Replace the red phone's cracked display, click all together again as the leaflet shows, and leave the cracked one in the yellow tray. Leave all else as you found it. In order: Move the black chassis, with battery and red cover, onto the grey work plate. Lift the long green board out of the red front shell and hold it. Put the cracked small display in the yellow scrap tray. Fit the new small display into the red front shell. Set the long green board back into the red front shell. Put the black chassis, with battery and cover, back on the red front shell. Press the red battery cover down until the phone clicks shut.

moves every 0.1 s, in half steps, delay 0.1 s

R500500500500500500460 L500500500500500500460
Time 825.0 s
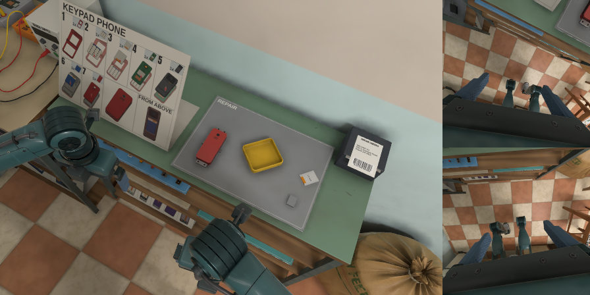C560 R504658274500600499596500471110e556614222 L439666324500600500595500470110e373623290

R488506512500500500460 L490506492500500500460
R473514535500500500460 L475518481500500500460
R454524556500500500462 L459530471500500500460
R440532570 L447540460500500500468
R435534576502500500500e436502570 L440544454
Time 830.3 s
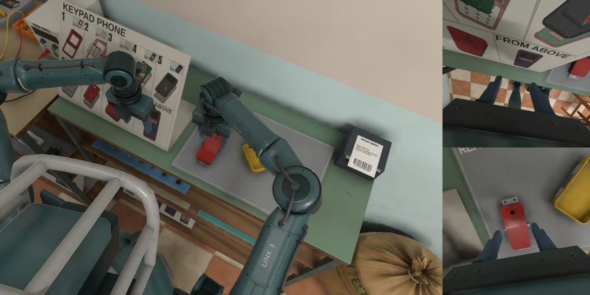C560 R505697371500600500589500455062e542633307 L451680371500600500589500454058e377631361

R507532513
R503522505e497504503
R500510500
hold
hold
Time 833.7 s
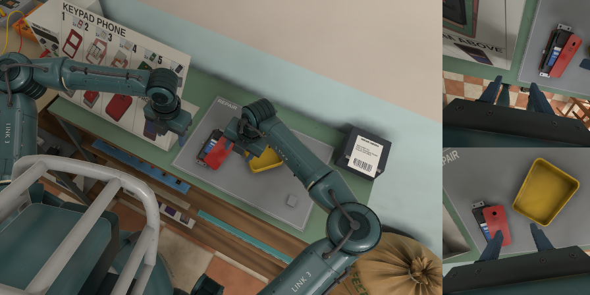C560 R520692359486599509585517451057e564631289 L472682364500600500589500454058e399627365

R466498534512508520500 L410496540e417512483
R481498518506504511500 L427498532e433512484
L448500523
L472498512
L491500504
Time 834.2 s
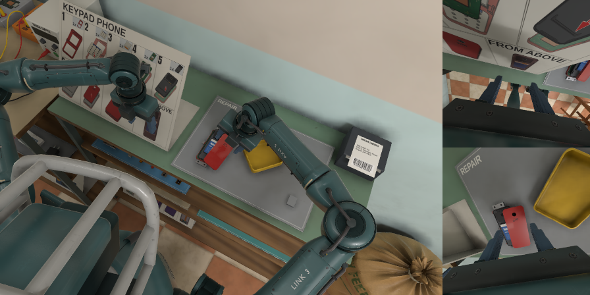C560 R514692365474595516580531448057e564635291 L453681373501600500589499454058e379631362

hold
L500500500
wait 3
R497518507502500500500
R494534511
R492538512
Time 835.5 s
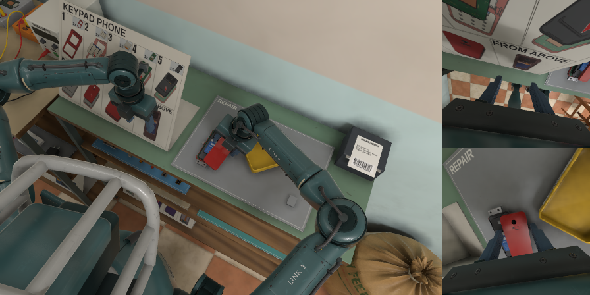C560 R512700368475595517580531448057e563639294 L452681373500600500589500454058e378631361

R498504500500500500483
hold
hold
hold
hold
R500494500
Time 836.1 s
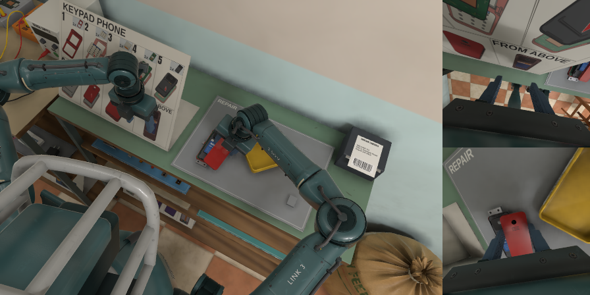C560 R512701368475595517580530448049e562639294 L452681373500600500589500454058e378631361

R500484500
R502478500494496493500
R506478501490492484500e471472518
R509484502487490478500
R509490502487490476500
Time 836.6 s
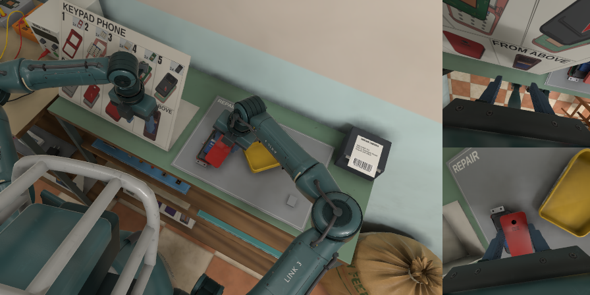C560 R513697368482598512584522450049e560636296 L452681373500600500589500454058e378631361

R507494503490492480500
R506496501493494485500
R504498499
hold
hold
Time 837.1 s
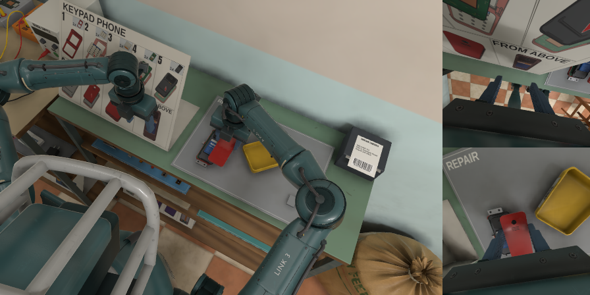C560 R515695368494600504588507454049e552632301 L452681373500600500589500454058e378631361

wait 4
R484500510
R467502519
R463508520
R472516514
R485516507
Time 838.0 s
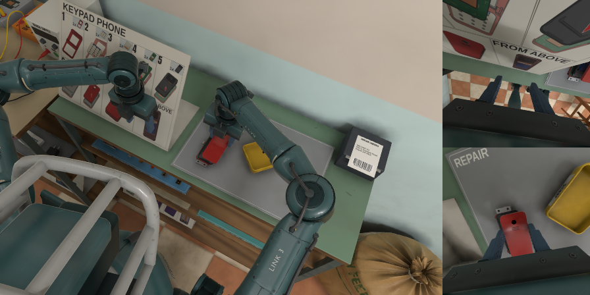C560 R509696371494600504588507454049e548633304 L452681373500600500589500454058e378631361

R495514503
R500512502
R500510500
hold
hold
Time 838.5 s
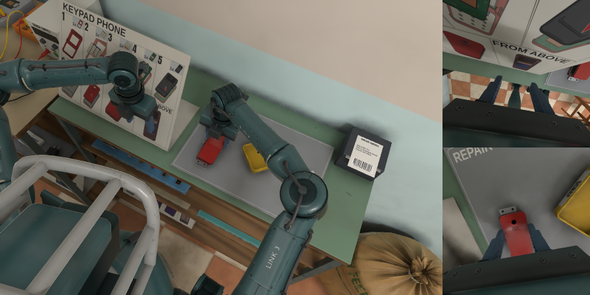C560 R507700372494600504588507454049e546635305 L452681373500600500589500454058e378631361

hold
hold
hold
R500500500500498500510
hold
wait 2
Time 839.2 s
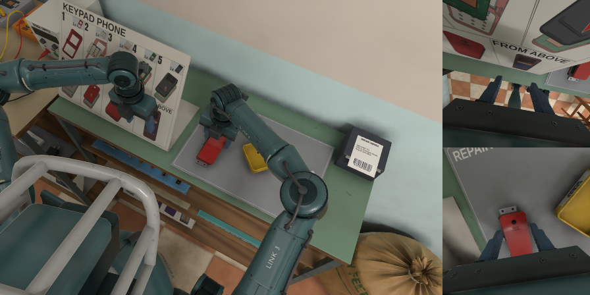C560 R507700372494600504589507455059e546635305 L452681373500600500589500454058e378631361

R500502500
R500506500500502502500
R500508500501502504500
R500508500
R498506500500500502500
R498504500
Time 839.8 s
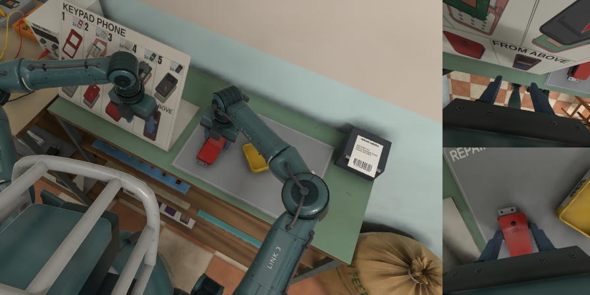C560 R507701372492600504588509454059e547636305 L452681373500600500589500454058e378631361

hold
R500500500500500500481
hold
hold
hold
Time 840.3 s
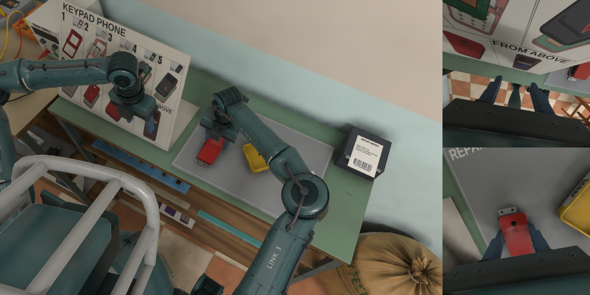C560 R507702372492600504588509454050e547637305 L452681373500600500589500454058e378631361

hold
R500496500
R500492500
R500488500
R502486500 L504500499
R505470495 L524500489
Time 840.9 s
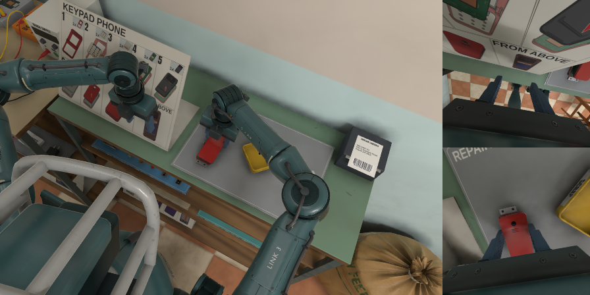C560 R507700372492600504588509454049e547636305 L452681373500600500589500454058e378631361

R512454487 L550500475
R537464463500500498500e534470468 L574500462
R563486440497500497500e559476449 L586500455
R575496429497500497500e567484439 L594500451
R574498427495500495500e563488433 L595502457
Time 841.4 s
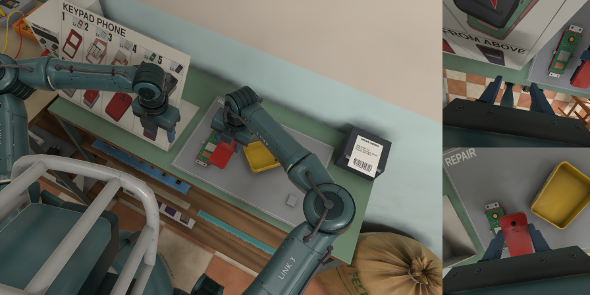C560 R519693361494600504588507454049e559630294 L472681363500600500589500454058e397627365

R574500425495498495500e557492433 L597512473
R574500427495498495500 L596524492
R575502429497500495500 L588536518
R569500432497500495500 L575544537e573524497
R555500443 L559540536
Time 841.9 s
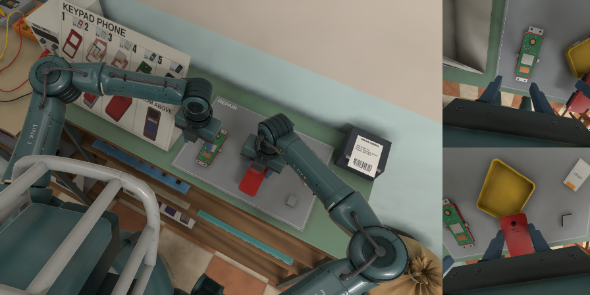C560 R537693343498600502589502454049e571629279 L495687362499600499589500454058e418628365

R539500461497500497500 L541528528
R520500479 L520514518
hold
hold
hold
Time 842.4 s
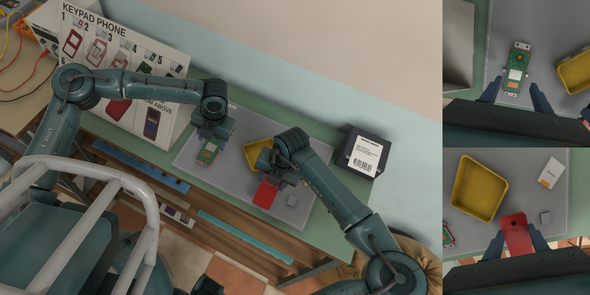C560 R544693335500600500589500455049e576630269 L502692367500600500589500454058e427632365

hold
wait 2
R500518502 L506512517
R500534502 L513524532
R500540502e501510506 L513536532
R500536500e501506504 L509538523
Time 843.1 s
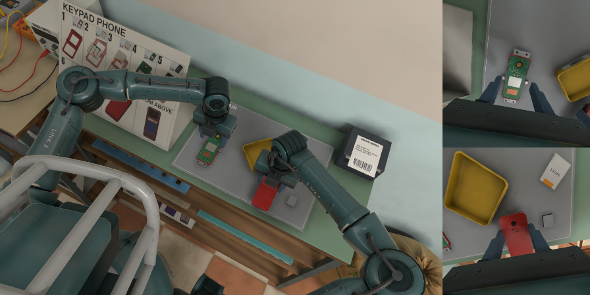C560 R544698336500600500589500454049e577631270 L504696371500600499589500454058e429634365

R500528500500498500500 L504532511
R500518500 L501522504
L500510502
hold
R500500500
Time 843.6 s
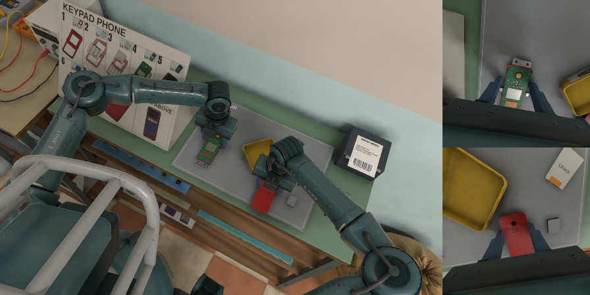C560 R544703336500600500589500455049e577633271 L505702373500600500589500454058e431638365

R500500500500500500513 L500500498500500500479
hold
hold
hold
hold
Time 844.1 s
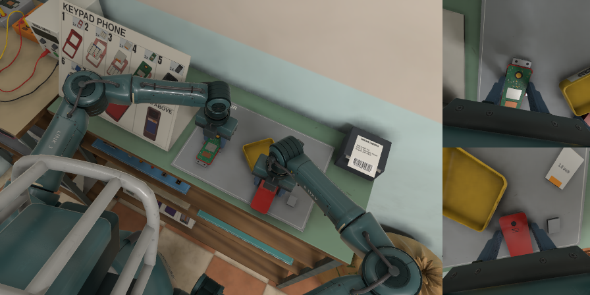C560 R544703336500600500589500455062e577633271 L505702373500600500589500454045e431638365

hold
L500500500500500500491
L500492500
R500496500 L498482500
R498472500 L492462493
R491448506 L482446483e479464496
R465448526 L460444464
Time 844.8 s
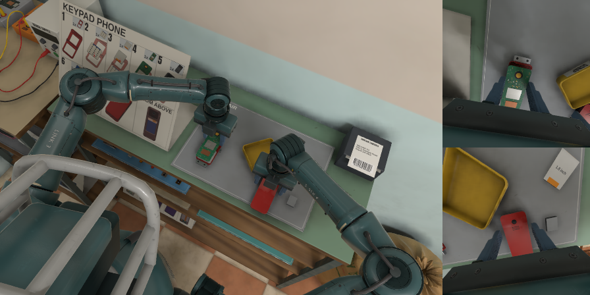C560 R544699336500600500589500455062e577632270 L504696372500600500589500454044e430636365

R436466546500500500482 L440450447
R419482560 L429454444
R413494564e441488580 L424456451
R413500564e435492579 L417468475
R413502564e432498574 L407480504
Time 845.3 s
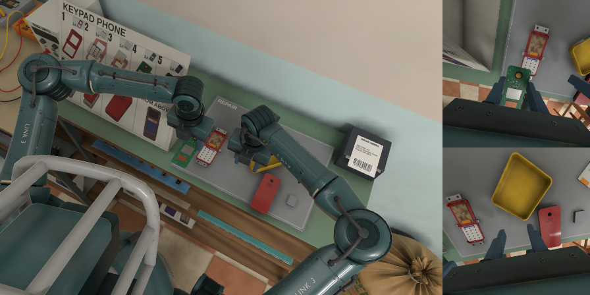C560 R525692350500600500589500455044e566627285 L486683360501600501589500454044e413627365

R415502563e427504569 L403490527
R417500561 L406496540
R433500549 L410502546e412514488
R452500535 L415502545
R477500517 L432500535
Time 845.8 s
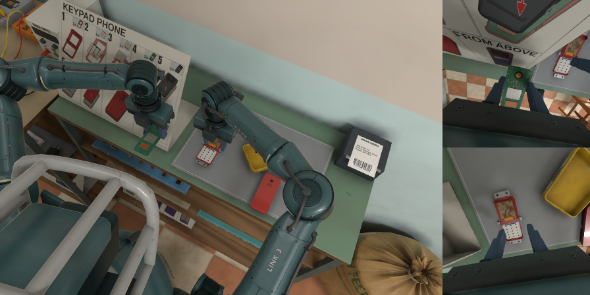C560 R504692365500600499589500455044e546629303 L461681369501600500589499454044e388629364

R493500506 L450500525
L474500514
R502500500500502500500
hold
hold
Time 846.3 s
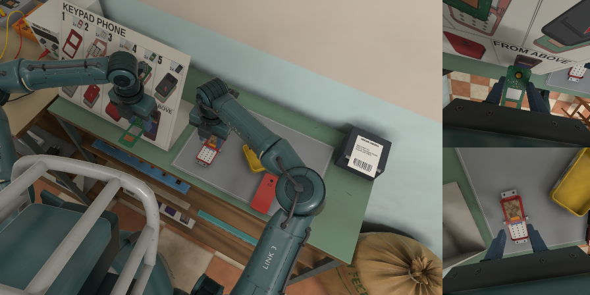C560 R502692367500600500589500454044e543629305 L452681373500600500589500454044e378632361

hold
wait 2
R511504524
R522512544
R519532539500498500500
R510546520
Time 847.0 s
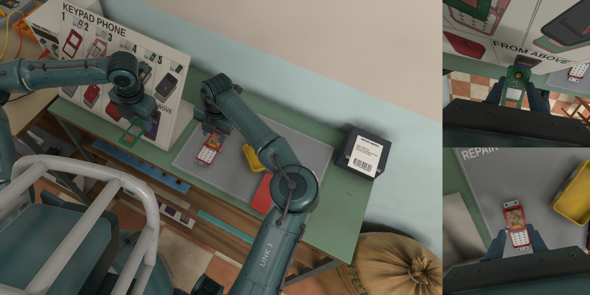C560 R505694373500600499589500454044e541631307 L452681373500600500589500454044e378631362

R504544507
R502530502
R500514500
R500504500
hold
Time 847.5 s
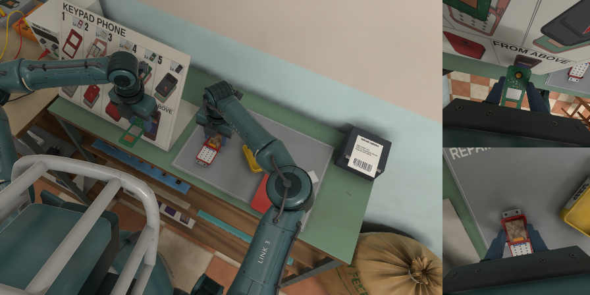C560 R506703374500600500589500455044e540637309 L452681373500600500589500454044e378631362

R500500500500500500485
hold
hold
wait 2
R500492500500500500493
R500482500500500500504
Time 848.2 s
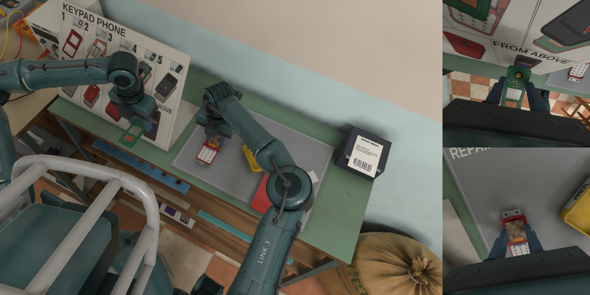C560 R506702374500600500589500455035e540637309 L452681373500600500589500454044e378631362

R504462499500502500500
R511450496500504500500
R542458485500516500500
R572478474500528500500
R591492468500532502500e562482456
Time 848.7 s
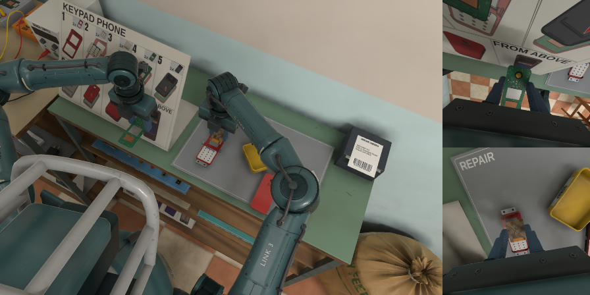C560 R510693373500600500587500450035e543632306 L452681373500600500589500454044e378631362

R593498468500532500500
R589498469500532500500
R585500469498532500500
R568500475498526500500
R547500482500518500500
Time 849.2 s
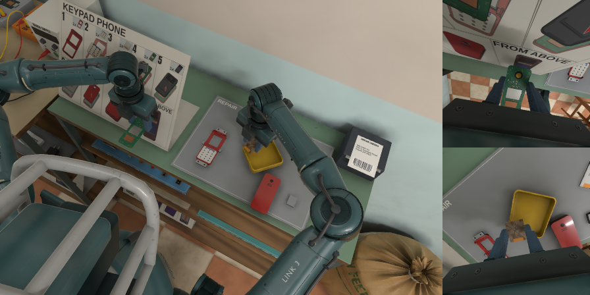C560 R535692364500600500567500426035e559630294 L452681373500600500589500454044e378631362

R525500491
hold
hold
hold
hold
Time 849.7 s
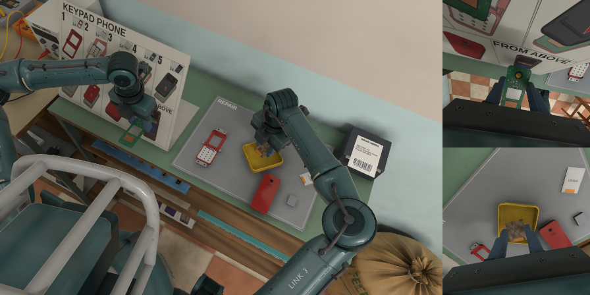C560 R541692362500600500561500421035e562630291 L452681373500600500589500454044e378631362

hold
R500500500
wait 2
R500516500500502500500
R500532500
R500540500
R500538502
R500528500
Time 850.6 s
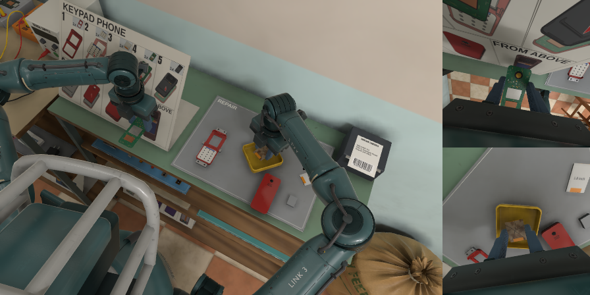C560 R541698362500600500561500421035e563632291 L452681373500600500589500454044e378631362

R500518500
hold
R500502500500500500510
hold
hold
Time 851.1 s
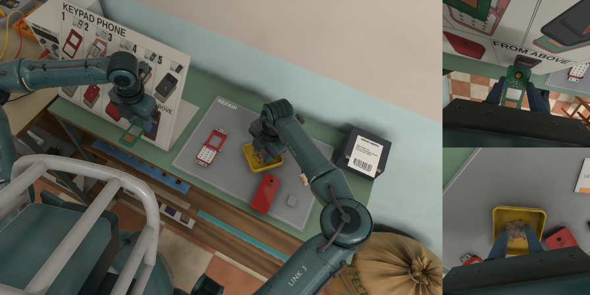C560 R541702362500600500561500421037e563634292 L452681373500600500589500454044e378631362

hold
R500496500
R502474500
R507452496500502500500e498472490
R539460481500510500500
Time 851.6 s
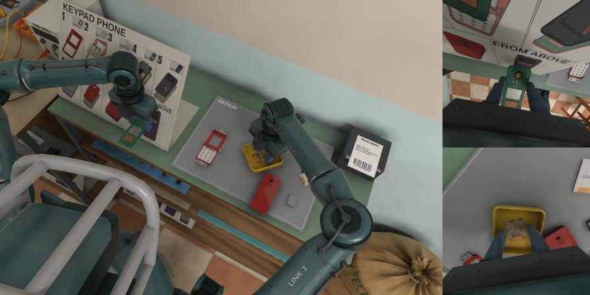C560 R541698362500600500561500420045e563632291 L452681373500600500589500454044e378631362

R572480464500518500500
R591494456500522500500
R593498458500522500500
R591500458500522500500
R587500459500520500500e525500456
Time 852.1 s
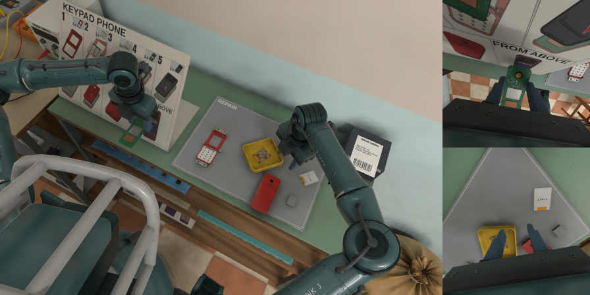C560 R559694353500600500548500412045e571631280 L452681373500600500589500454044e378631362

R570500465500516500500
R548500475500512500500
R526500488
R507500496498502498500
R500500500
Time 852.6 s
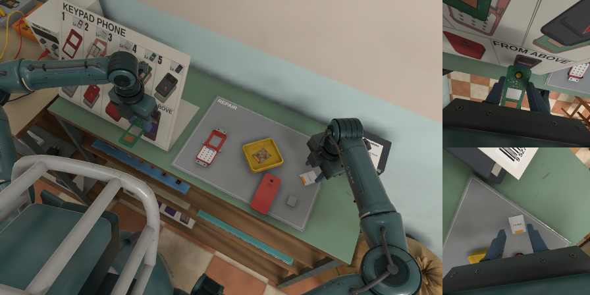C560 R576694345499600501536501407045e576632271 L452681373500600500589500454044e378631362

hold
hold
hold
hold
R498524498
R495544497
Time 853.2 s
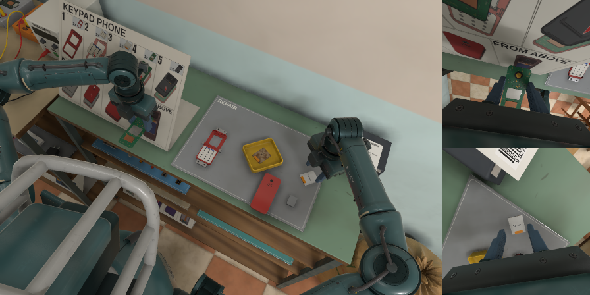C560 R576695345500600500535500406045e576632271 L452681373500600500589500454044e378631362

R497544497
R500532498
R500516500
hold
R500500500
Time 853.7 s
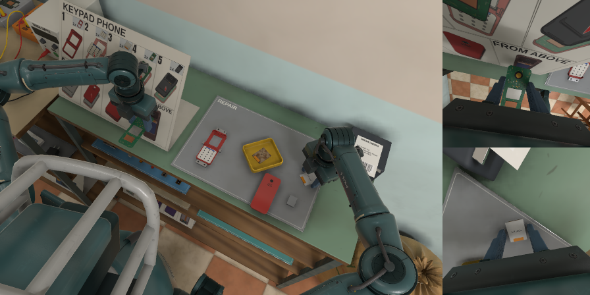C560 R575703345500600500535500406045e577635271 L452681373500600500589500454044e378631362

R500500500500500500484
hold
hold
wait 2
R500492500500500500493
R498482500500500500504
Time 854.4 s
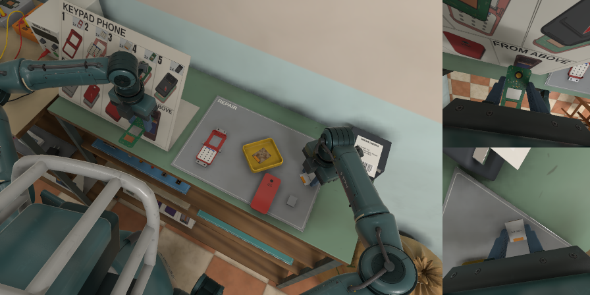C560 R575703345500600500535500406035e577635272 L452681373500600500589500454044e378631362

R490466502500498500500
R487462505500496500500
R490478502
R498496500
hold
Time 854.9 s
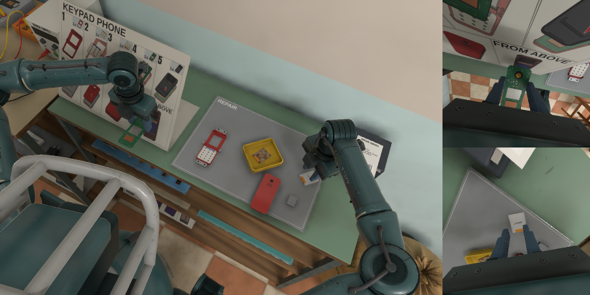C560 R573696345500600500537500407029e576633272 L452681373500600500589500454044e378631362

R500500500500500500516
R505502497500502500500
R513504495500504500500
R513504495
hold
